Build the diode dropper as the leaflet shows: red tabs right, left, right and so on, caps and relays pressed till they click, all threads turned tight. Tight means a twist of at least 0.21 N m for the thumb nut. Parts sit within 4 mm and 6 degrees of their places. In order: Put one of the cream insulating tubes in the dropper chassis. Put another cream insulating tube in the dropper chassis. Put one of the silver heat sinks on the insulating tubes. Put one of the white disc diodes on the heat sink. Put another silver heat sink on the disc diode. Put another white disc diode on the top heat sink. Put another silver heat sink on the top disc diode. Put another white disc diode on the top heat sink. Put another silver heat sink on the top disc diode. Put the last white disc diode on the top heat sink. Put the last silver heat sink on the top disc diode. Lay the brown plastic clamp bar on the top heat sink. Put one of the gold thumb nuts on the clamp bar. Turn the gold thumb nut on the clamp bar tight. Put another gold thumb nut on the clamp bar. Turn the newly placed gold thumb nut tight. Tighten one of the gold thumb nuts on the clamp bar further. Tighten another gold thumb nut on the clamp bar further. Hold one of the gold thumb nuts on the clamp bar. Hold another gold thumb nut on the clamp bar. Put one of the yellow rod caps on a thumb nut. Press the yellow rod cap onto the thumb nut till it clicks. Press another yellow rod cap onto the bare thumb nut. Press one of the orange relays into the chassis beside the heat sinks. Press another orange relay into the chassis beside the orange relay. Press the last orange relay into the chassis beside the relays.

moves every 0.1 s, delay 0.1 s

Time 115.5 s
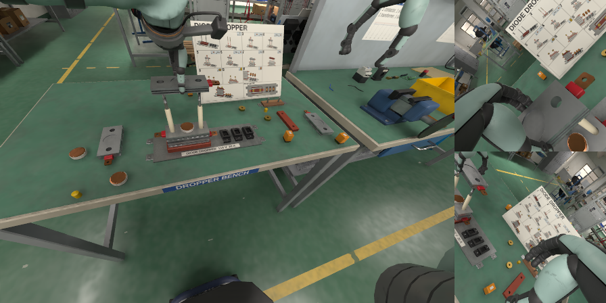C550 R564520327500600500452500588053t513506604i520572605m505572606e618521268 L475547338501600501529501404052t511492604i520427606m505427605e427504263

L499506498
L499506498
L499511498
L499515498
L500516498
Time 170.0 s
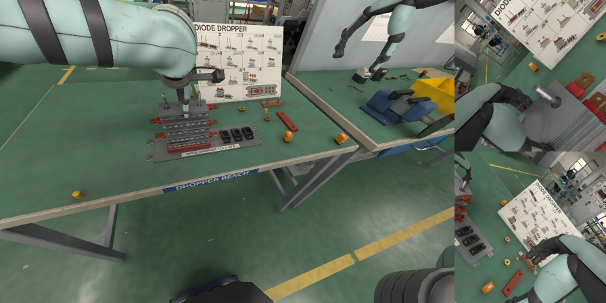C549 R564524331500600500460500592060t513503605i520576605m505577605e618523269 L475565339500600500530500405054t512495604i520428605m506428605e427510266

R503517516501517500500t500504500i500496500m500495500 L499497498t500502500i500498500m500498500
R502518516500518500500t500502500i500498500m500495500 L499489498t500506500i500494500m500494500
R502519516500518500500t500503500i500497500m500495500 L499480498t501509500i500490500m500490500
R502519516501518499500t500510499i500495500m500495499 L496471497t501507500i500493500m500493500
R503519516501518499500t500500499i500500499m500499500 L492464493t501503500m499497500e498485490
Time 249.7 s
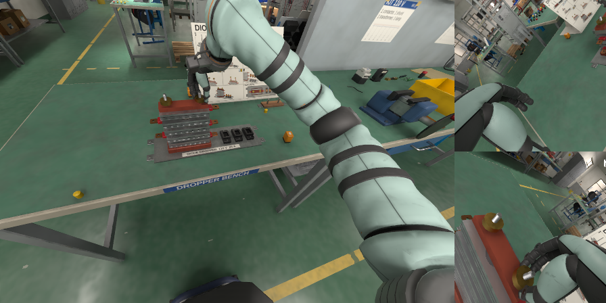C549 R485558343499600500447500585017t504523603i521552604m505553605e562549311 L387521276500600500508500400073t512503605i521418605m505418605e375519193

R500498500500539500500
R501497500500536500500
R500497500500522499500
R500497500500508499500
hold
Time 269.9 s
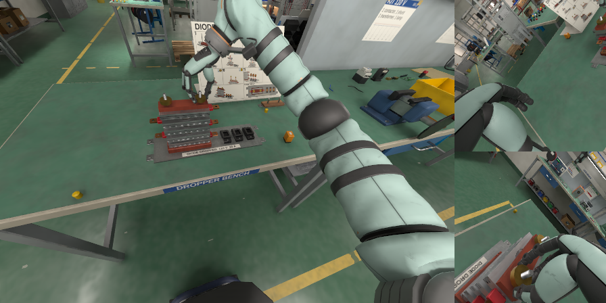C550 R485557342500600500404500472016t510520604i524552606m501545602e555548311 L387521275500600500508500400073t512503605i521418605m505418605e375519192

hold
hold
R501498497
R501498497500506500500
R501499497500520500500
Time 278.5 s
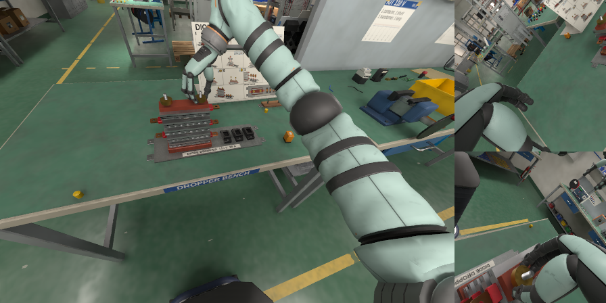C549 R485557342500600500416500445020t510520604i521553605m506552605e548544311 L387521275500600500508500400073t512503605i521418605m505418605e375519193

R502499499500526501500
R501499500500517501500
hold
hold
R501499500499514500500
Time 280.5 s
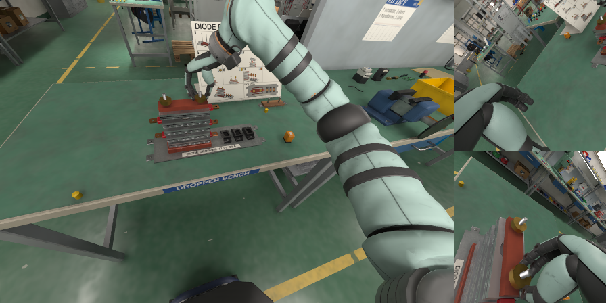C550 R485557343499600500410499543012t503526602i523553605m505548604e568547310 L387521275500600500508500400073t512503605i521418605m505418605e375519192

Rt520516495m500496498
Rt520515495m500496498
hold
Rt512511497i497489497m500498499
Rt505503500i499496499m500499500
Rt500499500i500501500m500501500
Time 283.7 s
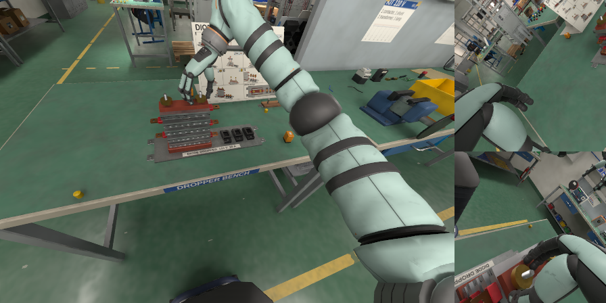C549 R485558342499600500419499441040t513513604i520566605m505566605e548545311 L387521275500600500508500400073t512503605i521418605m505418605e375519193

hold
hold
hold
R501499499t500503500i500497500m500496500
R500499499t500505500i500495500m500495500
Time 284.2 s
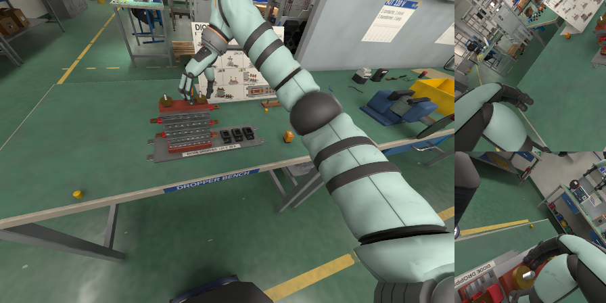C549 R485558342500600500419500441040t513513604i520566605m505566605e548544311 L387521275500600500508500400073t512503605i521418605m505418605e375519193

Rm500495500
Rt500504500i500495500m500495500
Rt500499500i500496500m500495500
Ri500496500m500495500
Ri500496500m500495500
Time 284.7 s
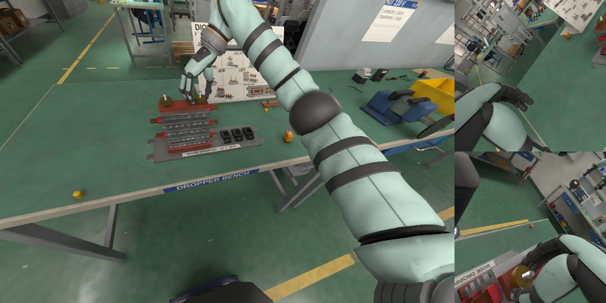C549 R485558342500600500419500441030t512516605i520558605m505558605e548544311 L387521275500600500508500400073t512503605i521418605m505418605e375519193

Ri500496500m500495500
Ri500496500m500495500
Ri500495500m500495500
Rt501508499i500497499m500497498
Rt502521495i499492497m500491495
Rt503533489i498486494m499486492
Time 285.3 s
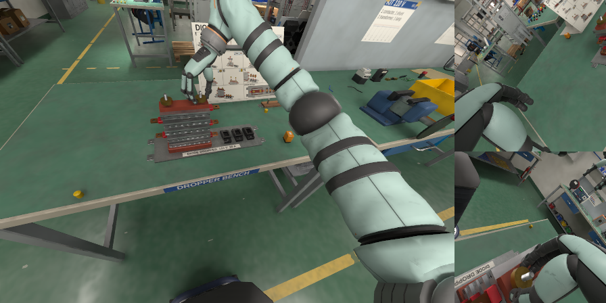C549 R485558342500600500419500441024t513516604i520554605m505552605e548544311 L387521275500600500508500400073t512503605i521418605m505418605e375519193

Rt503534487i497484494m499484492
Rt503533487i497483494m499483492
Rt503533487
Rt505532487m498482491
Rt504533487
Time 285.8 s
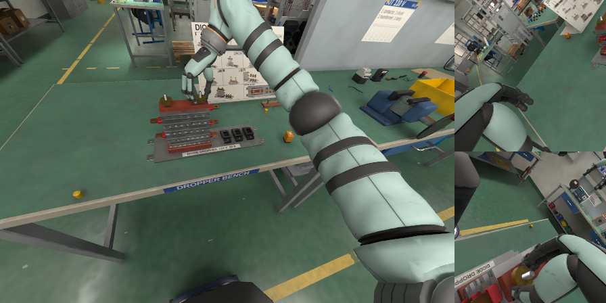C549 R485558342500600500419500441021t513519604i521553605m508552605e548544311 L387521275500600500508500400073t512503605i521418605m505418605e375519193

Rm496484493
hold
Rt503533487
hold
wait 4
R501499499501512500500
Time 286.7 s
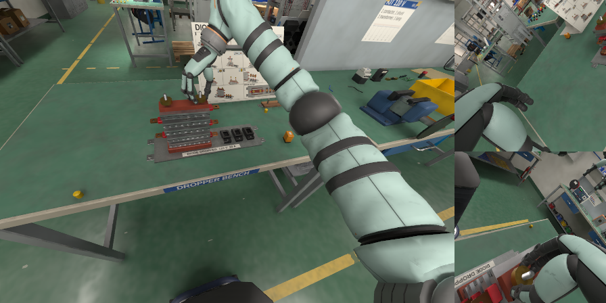C549 R485558342500600500419500441021t514519604i521553605m505552605e548544311 L387521275500600500508500400073t512503605i521418605m505418605e375519193

R501499500501524500500
R502498500500527501500
R502499500499525501500
R501499499500516500500
R501498498
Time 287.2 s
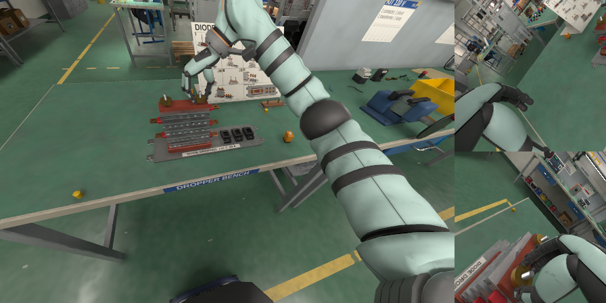C549 R485558343500600500403500475019t510520604i521552605m505550605e557548311 L387521275500600500508500400073t512503605i521418605m505418605e375519193

hold
hold
R501498499500515500500
R501498499500529500500
R502498499500533501500
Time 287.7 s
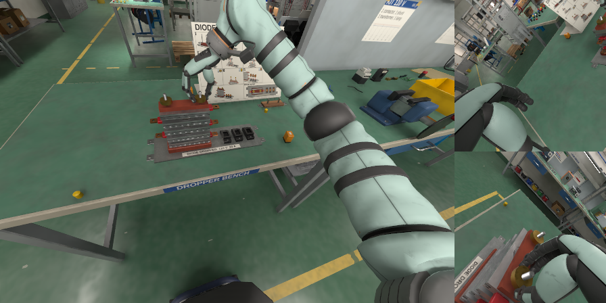C549 R485558343501600500401501489019t509520604i521552605m505550605e560549311 L387521275500600500508500400073t512503605i521418605m505418605e375519193

R501498499500534501500e514500499
R501498499500535500500
R501498500500533500500
R502498499500520500500
R502498499500507500500
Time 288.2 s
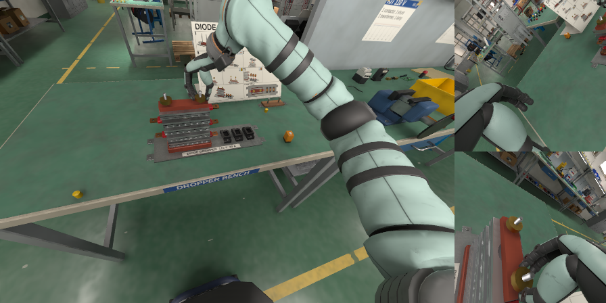C549 R485557343500600500413500549016t502521603i521550605m505550605e568546310 L387521275500600500508500400073t512503605i521418605m505418605e375519193

hold
hold
R502498499500510500500
R502498499500518500500
R501498498500513500500t519528489i497489496
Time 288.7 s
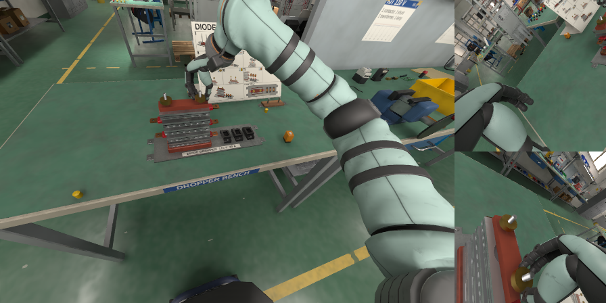C549 R485558343500600500419500559015t502523602i522550605m505550605e568545310 L387521275500600500508500400073t512503605i521418605m505418605e375519193

R500498496500505500500t519526490i497489496m499490495
hold
Rt518525490i497487495m500492496
R498498496500502499500m501493496
R497498496500513499500i496486495m501494497
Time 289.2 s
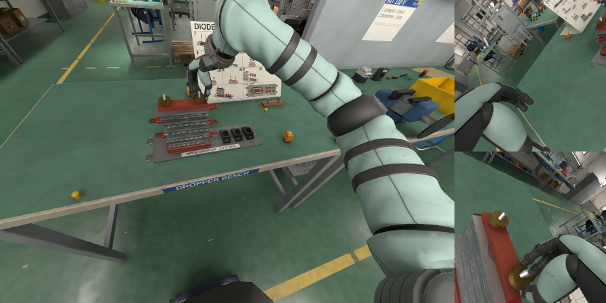C550 R486557343499600500427499568011t505526603i522552605m504546604e568543310 L387521275500600500508500400073t512503605i521418605m505418605e374519192

R497498495500523500500
R497498495500518500500
hold
hold
hold
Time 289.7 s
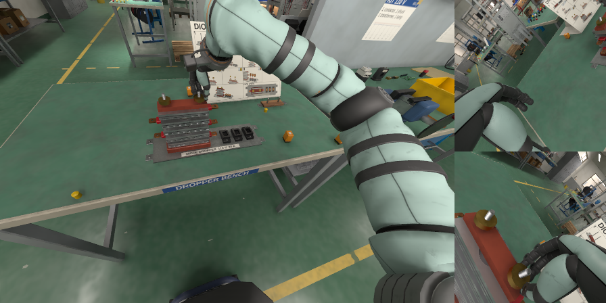C550 R486558344500600500446499584008t505528602i522552605m505545603e567539310 L387521275500600500508500400073t512503605i521418605m505418605e374519192

R496498495499514500500
R496498495499525500500
R495497495500518499500
Rt519520491
hold
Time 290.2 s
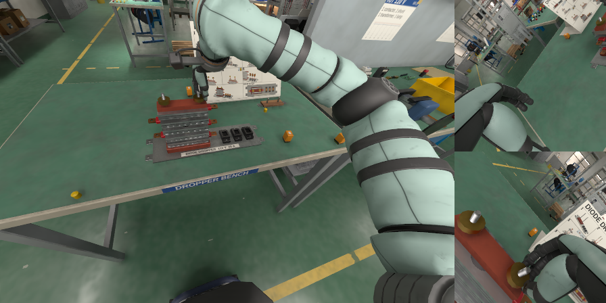C550 R486558344500600500467500594002t506531601i520551605m505541601e565535309 L387520275500600500508500400073t512503605i521418605m505418605e374519192

R492497495500500500500
Rt518518491
Rt512514494i498491496
Rt505504499i499497499
Rt500499500i500501500m500501500
Rt502498500i500501500m500502500
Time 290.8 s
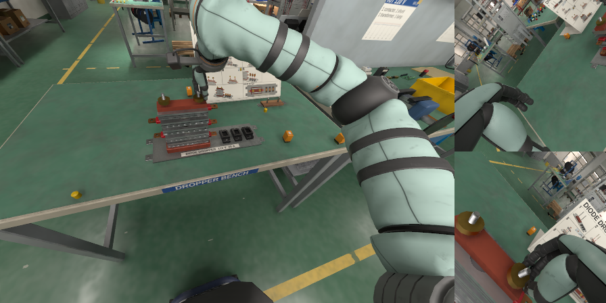C550 R486558344500600500468500595002t503531601i520551605m505541601e564535309 L387521275500600500508500400073t512503605i521418605m505418605e374519192

Rt503498500i500502500m500502500
R495497495t504498501i500503500m500503500
Rt506494502i500506500m501508501
Rt510485503i500511500m501519502
Rt511480503i500511500m501524502
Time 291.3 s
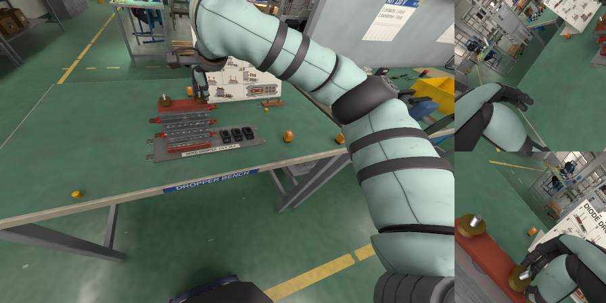C550 R486558344500600500468500595013t500527601i520556605m505548602e565534309 L387521275500600500508500400073t512503605i521418605m505418605e374519193

Rt515481503i500507500m500521502
Rt514487501m500508502
Rt504499500m499499501
Rt499505500
Rt496507500m500497500
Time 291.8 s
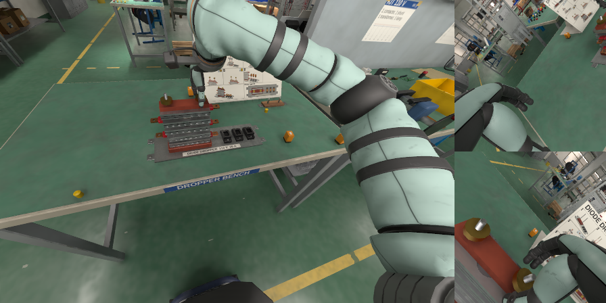C549 R485558343500600500467500595045t516508604i520565605m505567605e565534310 L387521275500600500508500400073t512503605i521418605m505418605e375519193

Rt497505500
hold
R501497499
R501490499
R501482499500499500500
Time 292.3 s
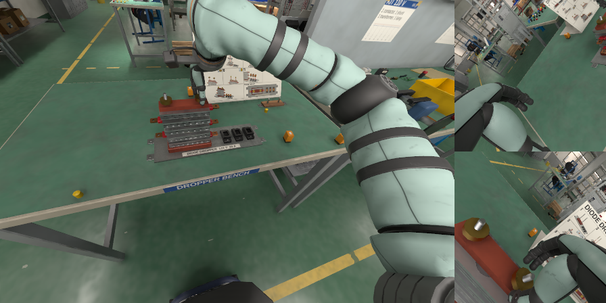C549 R485557343500600500467500595040t513513604i520565605m506565605e565534310 L387521275500600500508500400073t512503605i521418605m505418605e375519193

R500478498500495500500
R498479497500491500500
R496487497500486500500e495508502
R495495498500483500500e497514503
R495499498500482500500
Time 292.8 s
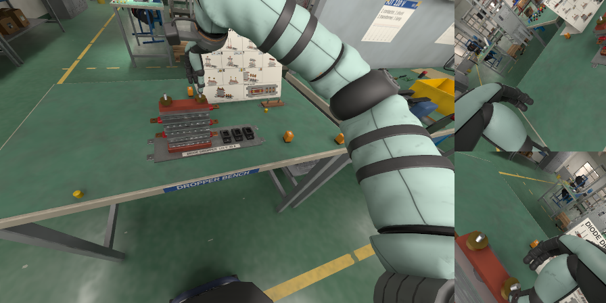C549 R484548343500600500452500588040t513513604i520565605m506565605e563532310 L387521275500600500508500400073t512503605i521418605m505418605e375519193

R495499497500482501500
R495498496500482501500
R495499496500482500500
R495499496500482500500
R495499497500481500500
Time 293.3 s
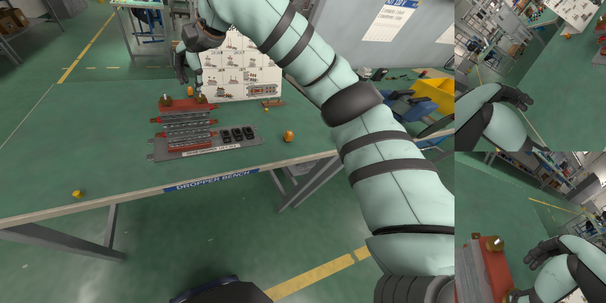C549 R480548341500600500425500566040t513513604i520565605m506565605e562538311 L387521275500600500508500400073t512503605i521418605m505418605e375519193

R495498497500481501500
R494498497500482501500
R494499497500482500500
R495499496500482500500
R495498496500482500500
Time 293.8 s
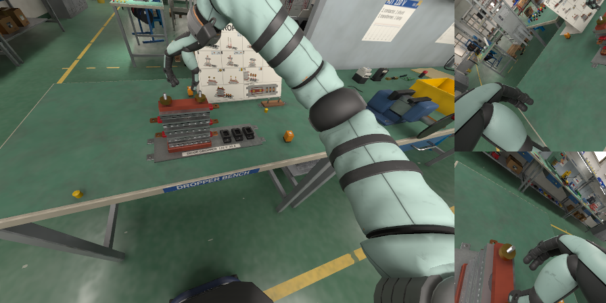C549 R476548340500600500406500535040t513513604i520565605m506565605e558541311 L387521275500600500508500400073t512503605i521418605m505418605e375519193

R495498497500482500500
R495498497500482501500
R495499497501482500500
R495499497501482500500
R494498496500482500500
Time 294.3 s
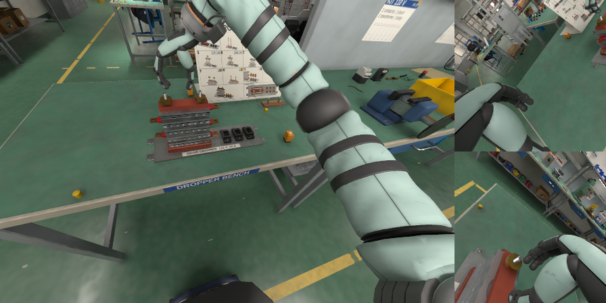C549 R473548339500600500400500500040t513513604i520565605m506565605e551543311 L387521275500600500508500400073t512503605i521418605m505418605e375519193

R494498496500482500500
R495499496500481500500
R495499497500482500500
R495498497500482500500
R495498496500482500500
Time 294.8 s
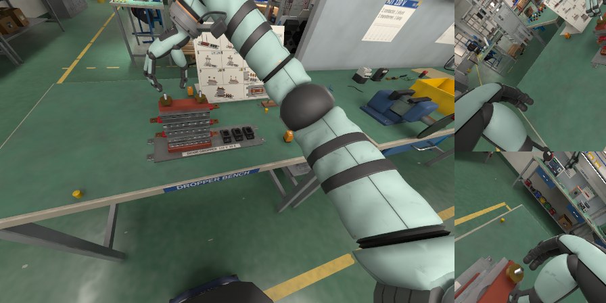C549 R469548337500600500406500465040t513513604i520565605m506565605e541540309 L387521275500600500508500400073t512503605i521418605m505418605e375519193

R495498496501483501500
R496499496501484500500
R497500496500486500500
R497502497500488500500
R498507497501490500500
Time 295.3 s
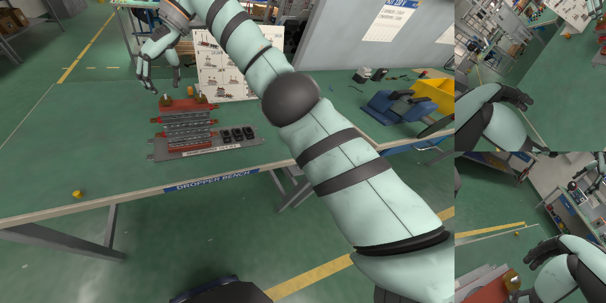C549 R466549336500600500421499439040t513513604i520565605m506565605e529535305 L387521275500600500508500400073t512503605i521418605m505418605e375519193

R500513497501493500500
R501516498
R502514499
R503510498500500500500
R502505498
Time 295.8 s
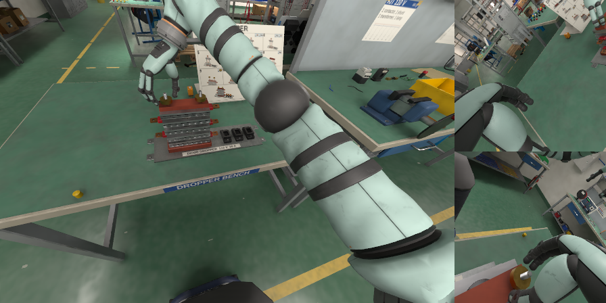C549 R465556336500600500427500432040t513513604i520565605m506565605e526538305 L387521275500600500508500400073t512503605i521418605m505418605e375519193

hold
hold
hold
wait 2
R503498498
hold
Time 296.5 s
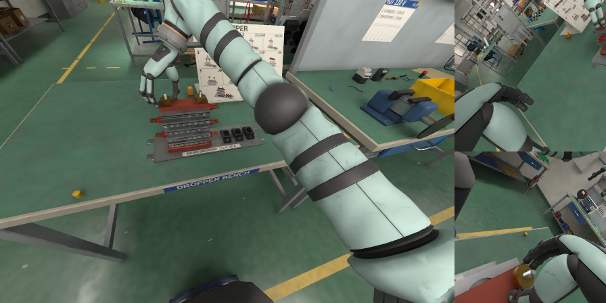C549 R465557336500600500427500432040t513513604i520565605m506565605e527539305 L387521275500600500508500400073t512503605i521418605m505418605e375519193

hold
R502499498
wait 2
R501499498t500504500i500495500m500495500
hold
Rt500504500m500495500
Rt500504500i500496500m500495500
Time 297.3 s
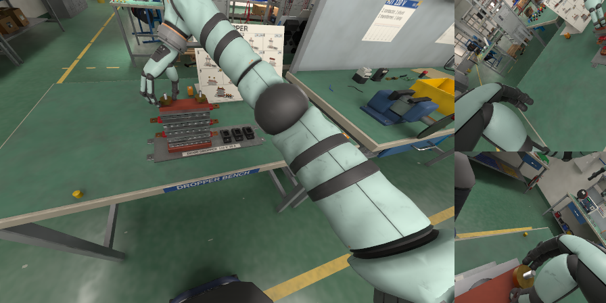C549 R465557336500600500427500432033t513516604i520561605m506561605e527539305 L387521275500600500508500400073t512503605i521418605m505418605e375519193

R502498498t500504500i500496500m500495500
Ri500496500m500495500
Rt500499500i500496500m500495500
Ri500496500m500495500
Ri500496500m499500500
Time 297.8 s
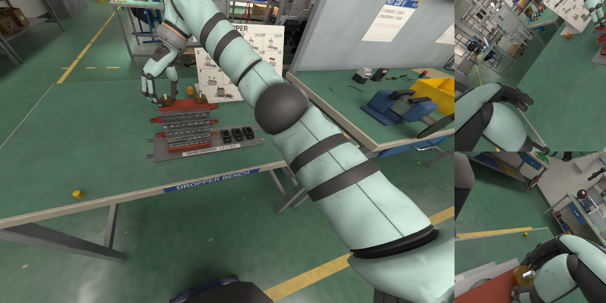C549 R464557336500600500427500432025t513518604i520556605m506555605e527539305 L387521275500600500508500400073t512503605i521418605m505418605e375519193

R502499498t500507499i499498499m500497499
Rt501519495i499493497m499492496
Rt502522494i499492497m500491496
Rt502523493i499490497m499490495
Rt503523493i498489497m500489496
Rt503524492i498488496m500489495
hold
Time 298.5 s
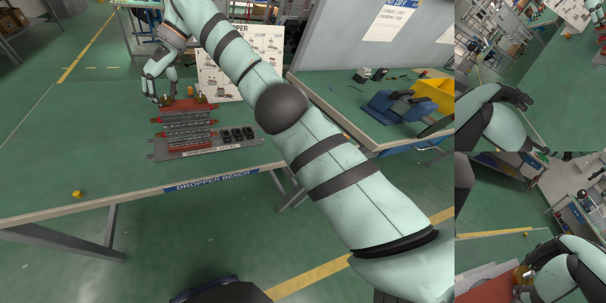C549 R464557336500600500427500432021t512520604i520554605m505553605e527539305 L387521275500600500508500400073t512503605i521418605m505418605e375519193

Rt503526491i498487496m499488495
Rt504529489i498486495m499487494
Rt504532487i497484494m499485493
hold
Rt505534486i497483494
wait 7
Rt506534485
hold
hold
hold
Ri498483493m498484492
Rt506533485
hold
hold
hold
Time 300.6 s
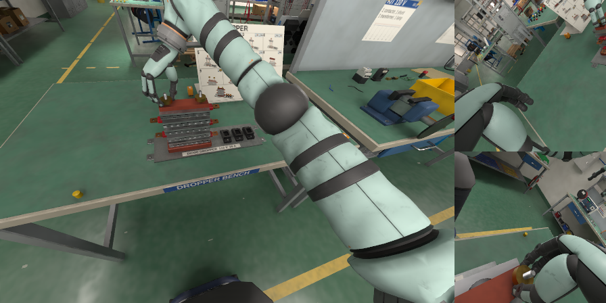C550 R464557336500600500427500432019t513521604i521554605m503551604e527539305 L387521275500600500508500400073t512503605i521418605m505418605e375519193

R502498498500512500500
R501498498500523500500
R502498498500527501500
R502498498500526501500
R501498499500516501500
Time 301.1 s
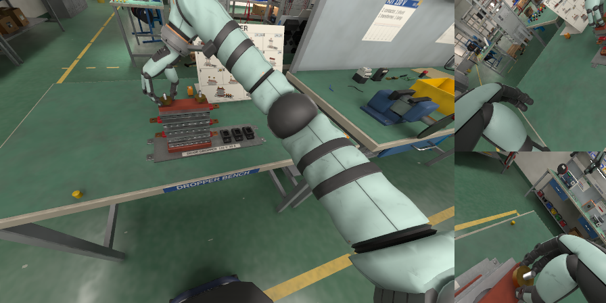C550 R464557335500600500409500459019t507521603i521552605m503553605e535545308 L387521275500600500508500400073t512503605i521418605m505418605e375519193

hold
hold
R501498498499501500500
hold
hold
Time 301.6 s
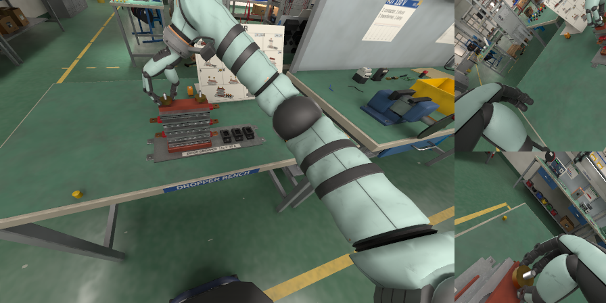C550 R464557336500600499406499467017t506522603i522552605m503551604e539546309 L387521275500600500508500400073t512503605i521418605m505418605e375519193

R501498498501508500500
R501498498501516500500
R501498497500518500500
R501498498500517500500
R501498498500511500500
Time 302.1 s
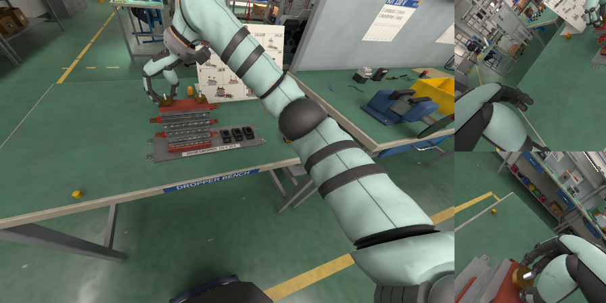C550 R464557336500600500401500488016t503523602i522552604m503551604e543548310 L387521275500600500508500400073t512503605i521418605m505418605e375519193

hold
hold
R501498497500501500500
hold
hold
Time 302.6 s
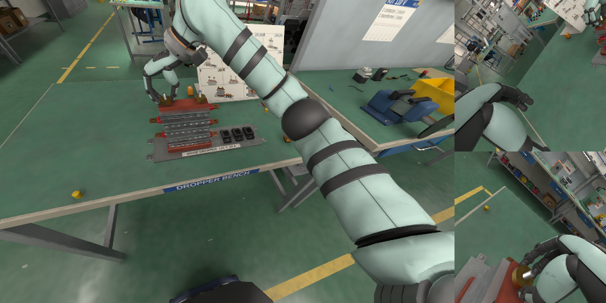C550 R464557336500600500400500495016t505523603i522553605m503550604e545548310 L387521275500600500508500400073t512503605i521418605m505418605e375519192

R501498497500514500500
R501498497500529500500
R501498497500534500500e510498501
R500498497500534500500
R500498497500534500500
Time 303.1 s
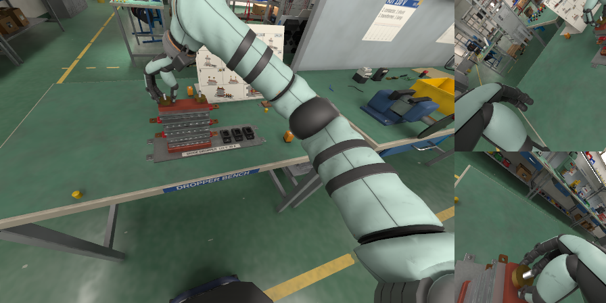C550 R464557336500600500409500541016t506523603i522553605m503550604e549546311 L387521275500600500508500400073t512503605i521418605m505418605e375519192

R499498498500532500500
R499498498501520500500
hold
R499498498500502500500
hold
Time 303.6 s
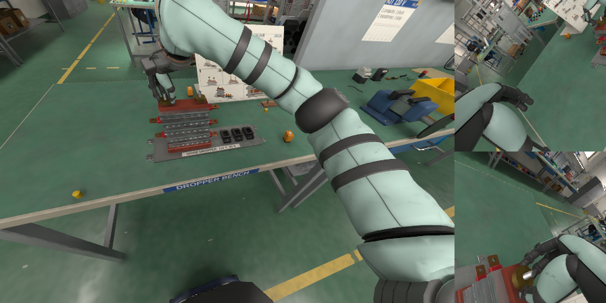C549 R464558337500600500425499567016t504523603i522553605m503550604e550542311 L387521275500600500508500400073t512503605i521418605m505418605e375519193

R499498498500500500500
hold
hold
R499498498500512500500
R499498498500524500500
R499498498500528500500
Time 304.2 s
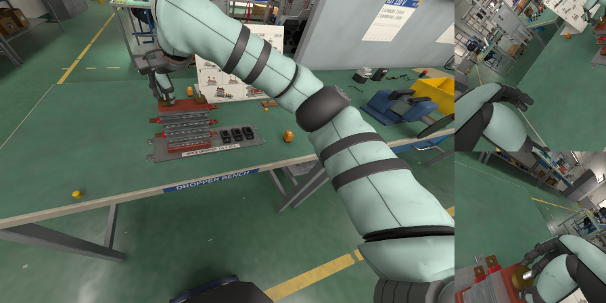C549 R464558336499600500434499575016t504523603i522553605m503550604e549541311 L387521275500600500508500400073t512503605i521418605m505418605e375519193

R499497499500526499500
R499497499500516499500
R500497499501506500500
R499497498
Rt520529488
